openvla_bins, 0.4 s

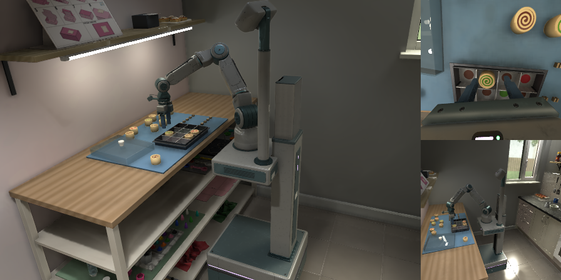R -246 -89 1937, 5 92 40, 29 -39 87, 59. Base. Camera 781, -6 -91 -40

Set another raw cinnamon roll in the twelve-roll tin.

84 106 180 129 141 133 137 128 128 128
